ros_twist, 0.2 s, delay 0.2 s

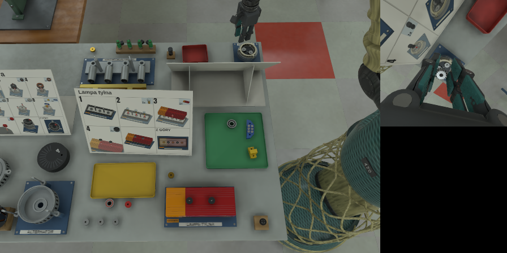R 320 -673 191, 1 1 -100, 6 -100 -1, 24. Base. Camera 789 74 1146, -12 -39 -91, -95 31 0

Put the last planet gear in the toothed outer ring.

twist: {linear: {x: -0.106, y: -0.063, z: -0.193}, angular: {x: 0.00, y: 0.01, z: -0.11}}
gripper: {position: 0.019}
cmd_vel: {linear: {x: 0.000, y: 0.000}, angular: {z: 0.00}}
